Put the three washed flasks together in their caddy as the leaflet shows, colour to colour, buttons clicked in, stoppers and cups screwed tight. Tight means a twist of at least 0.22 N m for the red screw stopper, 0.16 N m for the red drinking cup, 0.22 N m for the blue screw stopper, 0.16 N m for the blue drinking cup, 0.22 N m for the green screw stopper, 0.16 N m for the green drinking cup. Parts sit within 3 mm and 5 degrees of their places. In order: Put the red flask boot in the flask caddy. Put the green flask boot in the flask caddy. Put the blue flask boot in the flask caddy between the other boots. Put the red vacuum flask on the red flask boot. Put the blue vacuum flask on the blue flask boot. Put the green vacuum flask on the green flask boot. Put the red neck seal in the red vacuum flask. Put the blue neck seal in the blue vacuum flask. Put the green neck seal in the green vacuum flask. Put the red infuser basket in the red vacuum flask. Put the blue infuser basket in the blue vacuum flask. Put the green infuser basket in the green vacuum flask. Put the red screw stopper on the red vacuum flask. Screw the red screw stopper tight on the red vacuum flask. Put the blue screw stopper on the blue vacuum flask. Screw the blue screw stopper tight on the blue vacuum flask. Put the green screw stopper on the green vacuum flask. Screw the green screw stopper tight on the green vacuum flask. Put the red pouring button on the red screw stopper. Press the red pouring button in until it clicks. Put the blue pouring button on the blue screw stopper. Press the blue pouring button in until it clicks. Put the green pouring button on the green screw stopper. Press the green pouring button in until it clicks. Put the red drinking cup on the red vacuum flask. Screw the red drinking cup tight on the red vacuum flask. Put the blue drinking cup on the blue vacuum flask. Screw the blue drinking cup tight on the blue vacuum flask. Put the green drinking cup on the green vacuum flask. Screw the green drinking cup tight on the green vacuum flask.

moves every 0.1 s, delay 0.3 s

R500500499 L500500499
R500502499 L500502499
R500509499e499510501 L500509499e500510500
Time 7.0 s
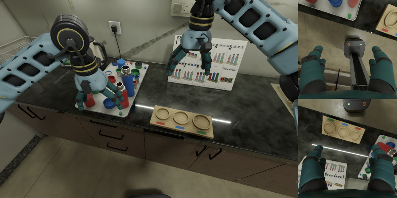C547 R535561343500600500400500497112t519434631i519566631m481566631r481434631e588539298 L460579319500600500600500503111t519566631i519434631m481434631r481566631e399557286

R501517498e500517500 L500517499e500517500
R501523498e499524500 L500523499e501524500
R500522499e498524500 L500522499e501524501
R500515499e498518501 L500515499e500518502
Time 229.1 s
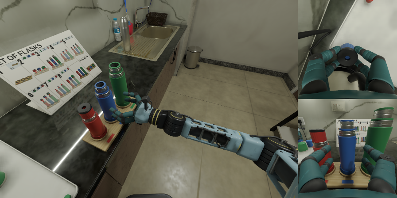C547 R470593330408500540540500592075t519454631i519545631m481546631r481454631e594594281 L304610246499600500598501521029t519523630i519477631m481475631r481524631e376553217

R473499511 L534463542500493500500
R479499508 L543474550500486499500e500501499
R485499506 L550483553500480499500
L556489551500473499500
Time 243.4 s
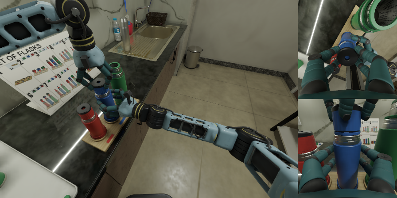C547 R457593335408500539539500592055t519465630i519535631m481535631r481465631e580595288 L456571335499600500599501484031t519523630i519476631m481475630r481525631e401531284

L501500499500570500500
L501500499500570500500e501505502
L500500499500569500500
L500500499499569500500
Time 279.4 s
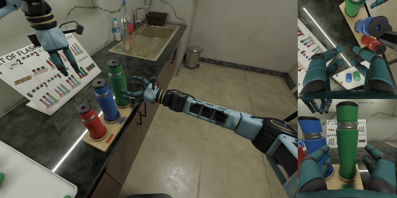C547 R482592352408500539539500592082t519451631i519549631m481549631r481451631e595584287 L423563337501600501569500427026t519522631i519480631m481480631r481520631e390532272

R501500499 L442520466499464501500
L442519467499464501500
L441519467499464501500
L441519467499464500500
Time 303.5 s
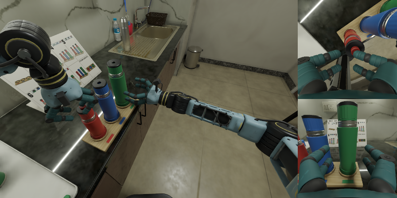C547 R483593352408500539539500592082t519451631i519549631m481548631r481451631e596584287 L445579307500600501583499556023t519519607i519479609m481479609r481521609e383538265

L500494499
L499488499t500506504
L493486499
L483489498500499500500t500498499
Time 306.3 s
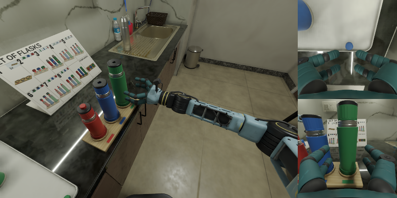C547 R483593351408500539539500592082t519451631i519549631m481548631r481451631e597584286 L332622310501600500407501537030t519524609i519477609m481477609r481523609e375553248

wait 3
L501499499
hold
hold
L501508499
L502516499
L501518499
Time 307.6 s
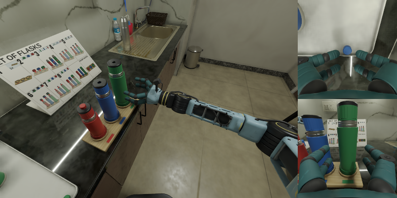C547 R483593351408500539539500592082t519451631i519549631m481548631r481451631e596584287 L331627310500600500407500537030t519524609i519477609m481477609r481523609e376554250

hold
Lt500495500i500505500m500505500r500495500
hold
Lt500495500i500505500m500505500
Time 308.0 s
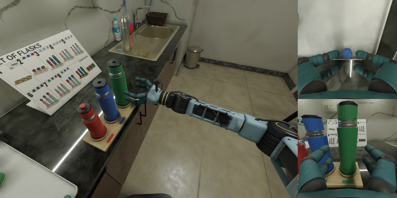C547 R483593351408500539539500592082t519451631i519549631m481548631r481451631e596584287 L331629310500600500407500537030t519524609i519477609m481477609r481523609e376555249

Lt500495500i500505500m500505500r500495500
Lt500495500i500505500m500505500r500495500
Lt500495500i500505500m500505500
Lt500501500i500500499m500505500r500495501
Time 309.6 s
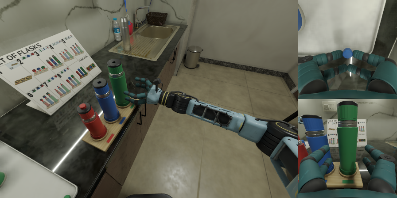C547 R483593351408500539539500592082t519451631i519549631m481548631r481451631e596584287 L331624310500600500407500537015t519516609i519484608m481494609r481507608e376554248

hold
hold
R501499499
R501496499e499498500 L502496499e501496502
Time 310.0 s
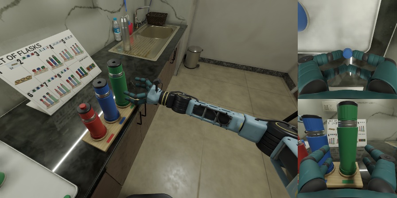C547 R483593351408500539539500592082t519451631i519549631m481548631r481451631e596584287 L331622310500600500407500537015t519516609i519485609m481494608r481507608e375553248

R501491499e499492500 L502490499e501491502
R501484499e499485500 L501483499e501484502
R501478499e499478501 L501477498e501479502
R501472499e500474501 L501472498e500476502
R501468499e500471502 L501468499e500474501
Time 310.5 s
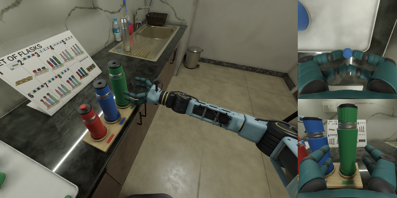C547 R483593351408500539539500592082t519451631i519549631m481548631r481451631e596584286 L331622310500600500407500537015t519516609i519485609m481494608r481507608e375553248

R501470499e500472501 L501469499e500474502
R501472499e500472501 L501470499e500473502
R501473499e499474501 L501473499i500503498e501474502
R501475499e499475500 L502475499e501475503
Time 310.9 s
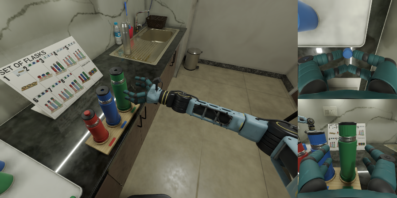C547 R483591352408500539539500592082t519451631i519549631m481548631r481451631e597583287 L331621310500600500407500537015t519516609i519485609m481494608r481507608e375553247

R502473498e499474500 L502474499m500502499e501474502
R501473498e499474500 L501473498t500498499e501473502
R501472499e499472501 L501471499e500473502
R501474499e499473501 L501472498e501473503
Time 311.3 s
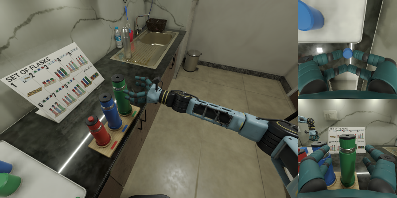C547 R483591351408500539539500592082t519451631i519549631m481548631r481451631e597585287 L332621310500600500407500537015t519516609i519485609m481494608r481507608e375554247

R501473499e499474501 L501473499e501474503
R501474499e499475501 L501473499e501475503
R501475499e499476501 L502474499e501476503
R502477499e499476501 L502476499e501476502
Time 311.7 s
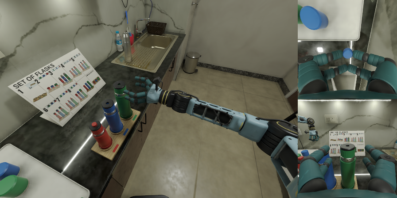C547 R483591351408500539539500592082t519451631i519549631m481548631r481451631e597583287 L331621310500600500407500537015t519516609i519485609m481494608r481507608e375553247

R502477499e499477500 L502477499m500503498e501477503
R501479499e498478499 L501479498r500497498e501477504
R501485498e497483499 L501484498e501480504
R501492498 Li500504498
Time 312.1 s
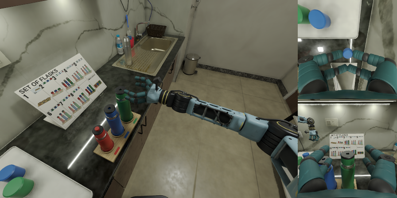C547 R483591352408500539539500592082t519451631i519549631m481548631r481451631e597584287 L331621310500600500407500537015t519516609i519485609m481494608r481507608e375554247

L502496499
Lt500497499
hold
hold
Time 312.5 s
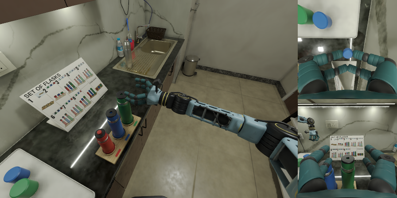C547 R483593351408500539539500592082t519451631i519549631m481548631r481451631e596585286 L331623310500600500407500537015t519516609i519485609m481494608r481507608e375553248

hold
L509496500
L520494503
L537492507500501500500
L552492510500503499500
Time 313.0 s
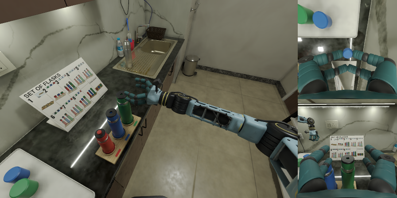C547 R483593351408500539539500592082t519451631i519549631m481548631r481451631e596584286 L332622310500600500407500537014t519516609i519485609m481494608r481507608e375553247

L566491512500505499500
L574491515500507499500
L578490516500509499500
L579491516500510499500
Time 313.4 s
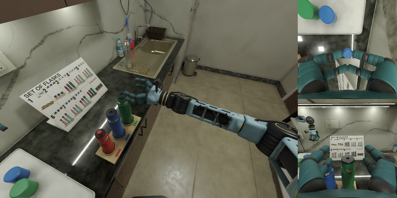C547 R483593351408500539539500592082t519451631i519549631m481548631r481451631e597584286 L348620314499600500408499540014t519516609i519485609m481494608r481507608e374553242

L579491516500510499500
R501499499 L579491515499510499500
Re499500501 L579491515499510499500e506492530
L580491516500510498500
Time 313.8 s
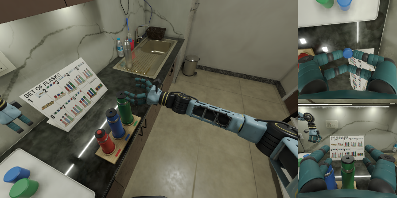C547 R483593351408500539539500592082t519451631i519549631m481548631r481451631e596584286 L376617320499600501414499550014t519516609i519485609m481494608r481507608e375553243

L579491516500510498500
L580492516500510499500
L580492516500510499500
L580492516500510499500e528489551
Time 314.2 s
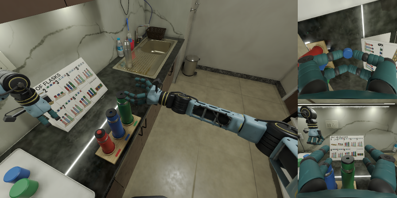C547 R483593351408500539539500592082t519451631i519549631m481548631r481451631e596584286 L400614325499600500419499559014t519516609i519485609m481494608r481507608e377550254

L580492516500509499500
L579493516500509499500
L574497514500507499500
L566500513500506499500
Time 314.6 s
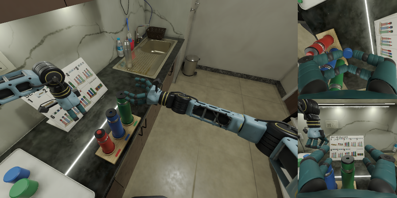C547 R483593351408500539539500592082t519451631i519549631m481548631r481451631e596584286 L428612331499600500427500569014t519516609i519485609m481494608r481507608e386546272

L550504509
L535506506
L518505502
L507502500
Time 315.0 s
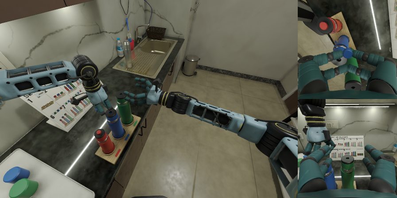C547 R483593351408500539539500592082t519451631i519549631m481548631r481451631e596584286 L455611337499600499434500575014t519516609i519485609m481494608r481507608e399545286

hold
L500499499501500499500
hold
hold
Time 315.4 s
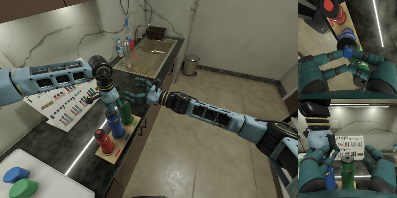C547 R483593351408500539539500592082t519451631i519549631m481548631r481451631e596584286 L459612338500600500434500575014t519516609i519485609m481494608r481507608e402546288

hold
L501500498
hold
hold
hold
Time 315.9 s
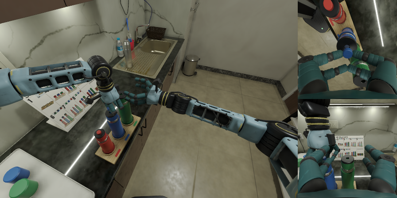C547 R483593351408500539539500592082t519451631i519549631m481548631r481451631e596584286 L460612338500600500434500575014t519516609i519485609m481494608r481507608e402546288

L500503498
L501507498
L501509498
L501509498500501500500
L500507498
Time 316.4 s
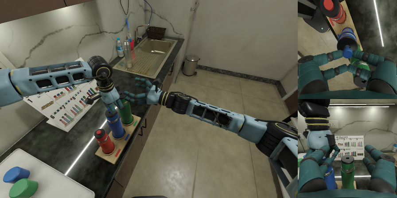C547 R483593351408500539539500592082t519451631i519549631m481548631r481451631e596584286 L460613338500600500434500575014t519516609i519485609m481494608r481507608e402547288

L500505499
L500503499
hold
hold
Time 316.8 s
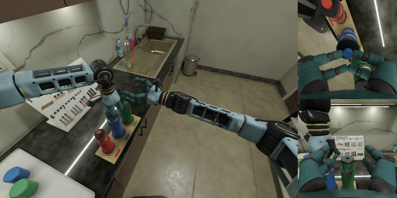C547 R483593351408500539539500592082t519451631i519549631m481548631r481451631e596584286 L460616338500600500435500576014t519516609i519485609m481494608r481507608e402548289

Lt500499499i500502499m500501499r500499499
L500500499t500500501i500500501m500501500r500501500
Lt500502500i500498500m500498500r500502500
Lt500504500i500495500m500495500r500504500
Lt500508500i500492500m500486500r500512500
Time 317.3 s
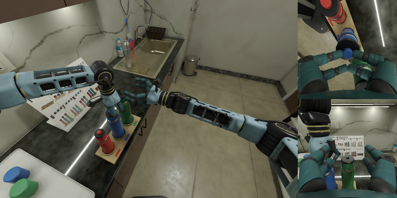C547 R483593351408500539539500592082t519451631i519549631m481548631r481451631e596584286 L460617338500600500435500576014t519516608i519485609m481494608r481507608e402548289

Lt500509500i500491500m500487500
Lt500508500i500492500r500510500
Lt500506500i500493500m500495500r500505500
L500496499t500504501i500495501
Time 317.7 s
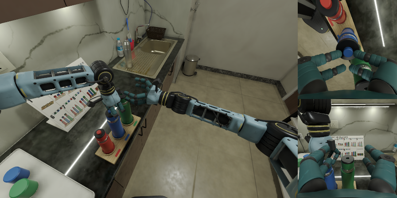C547 R483593351408500539539500592082t519451631i519549631m481548631r481451631e596584286 L460617338500600500435500576029t519523608i519478608m481483609r481517609e402548289

L500489498t500500501i500501500m500500499r500499500e501493500
L497486502t500497500i500504499m500503499r500496499
L490489509t500496499i500505498m500504498r500496498
L488496511t500499500i500502500m500500501r500501500
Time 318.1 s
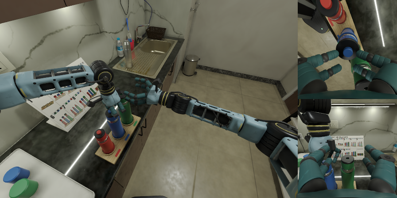C547 R483593351408500539539500592082t519451631i519549631m481548631r481451631e596584286 L460614338500600500435500576033t519525609i519476609m481480608r481520609e402547288

L492501508t500498499i500503499m500501499r500499499
L497504502t500499501i500500502m500497502r500503502
L500505499m500497501
L501504498t500500501
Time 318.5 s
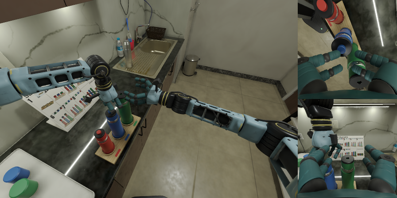C547 R483593351408500539539500592082t519451631i519549631m481548631r481451631e596584286 L457613341501600500434500576026t519522608i519479608m481482608r481518608e402546288

L501504498i500499501
L501504498r500501500
Li500498502
Li500497503
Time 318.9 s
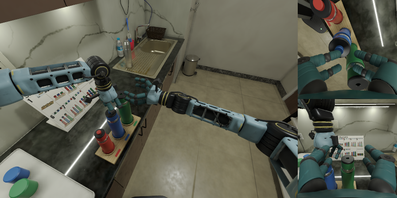C547 R483593351408500539539500592082t519451631i519549631m481548631r481451631e596584286 L457614342500600500435500576024t519521609i519481608m481479609r481520609e402547289

Li500496504
hold
Li500495505
Lt500502500i500492505m500498500r500502500
Li500491505
L500497499i500491505
L500489498i500491505
L496484493i500492505
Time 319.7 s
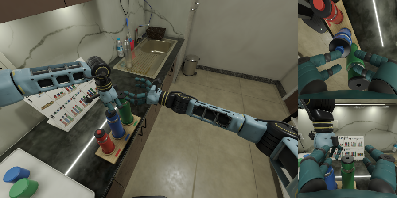C547 R483593351408500539539500592082t519451631i519549631m481548631r481451631e596584286 L457614342500600500435500576025t519522609i519480607m481478609r481522609e402547289

L490484485i500498501
L480490472500503500500i500503498
L469499459500507500500i500505497
L461509448500512500500
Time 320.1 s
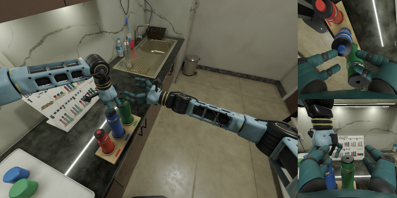C547 R483593351408500539539500592082t519451631i519549631m481548631r481451631e596584286 L456611340500600500435500576034t519523609i519472612m481477609r481523609e400545286

L455517442499516500500
L456526440499519501500
L460535441499520501500
L469544442499522501500
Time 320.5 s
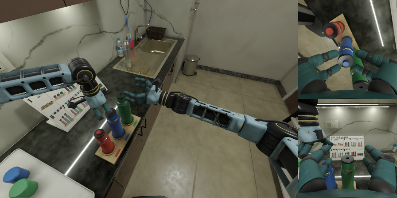C547 R483593351408500539539500592082t519451631i519549631m481548631r481451631e596584286 L443612323501600501445499583030t519523609i519476610m481477609r481523609e386547272

L479552444499522500500
L489557446499523501500
L499560449499522501500
L506562452499522500500
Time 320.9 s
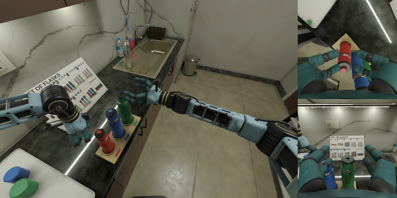C547 R483593351408500539539500592082t519451631i519549631m481548631r481451631e596584286 L431627303500600501469499595030t519523609i519477609m481477609r481523609e376554252

L510564455499521500500
L513560455500519500500
L516550451500517500500
L518535446501514500500e504521502
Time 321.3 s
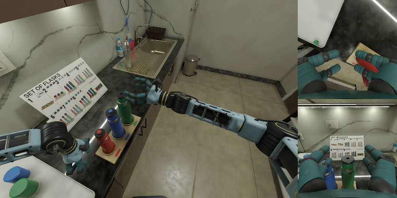C547 R483593352408500539539500592082t519451631i519549631m481548631r481451631e596584287 L431650286500600500496500600030t519523609i519477609m481477609r481523609e376559248

L518519441501511499500e502518491
L516509447500507499500e500513490
L512505459e501511491
L508505475500501500500e501509496
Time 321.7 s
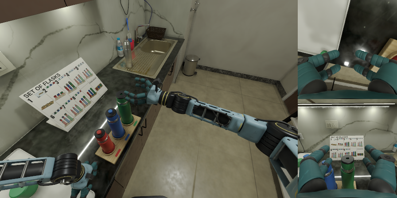C547 R483593351408500539539500592082t519451631i519549631m481548631r481451631e596584286 L437665267500600500515500599030t519523609i519477609m481477609r481523609e377566249

L504503488e501506497
hold
hold
hold
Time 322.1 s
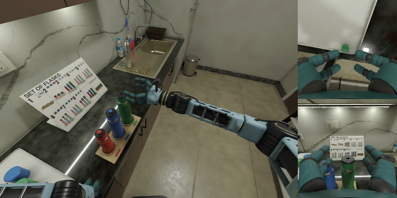C547 R483593352408500539539500592082t519451631i519549631m481548631r481451631e596584287 L440667256500600500518500598030t519523609i519477609m481477609r481523609e377570247

hold
hold
L500500499
hold
L500500499
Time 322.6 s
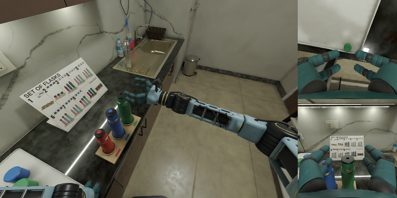C547 R483593352408500539539500592082t519451631i519549631m481548631r481451631e596584287 L440667256500600500518500598030t519523609i519477609m481477609r481523609e377570247

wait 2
L500508500
L499516500
L499519499
L500515499
L501509499
hold
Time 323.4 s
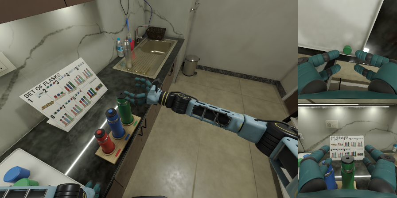C547 R483593352408500539539500592082t519451631i519549631m481548631r481451631e596584286 L440672256500600500518500598030t519523609i519477609m481477609r481523609e378572249

hold
hold
L500499499t500495500i500505500m500505500r500495500
hold
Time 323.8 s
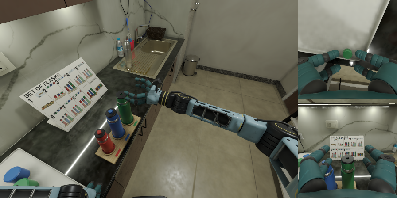C547 R483593352408500539539500592082t519451631i519549631m481548631r481451631e596584287 L440674256500600500518500598030t519523609i519477609m481477609r481523609e379574250

Lt500495500i500505500m500505500r500495500
Lt500495500i500505500m500505500r500495500
Lt500495500i500505500m500505500r500495500
Lt500495500i500505500m500505500r500495500
Lt500500499i500500499m500505500r500495500
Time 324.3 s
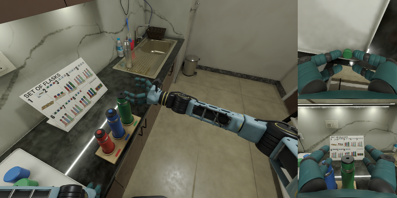C547 R483593352408500539539500592082t519451631i519549631m481548631r481451631e596584287 L440674256500600500518500598019t519517609i519482609m481482609r481518609e379574249

Lt500501499i500500499m500505500r500495500
Lm500505500r500495500
Lm500505500r500495500
Lm500505500r500495500
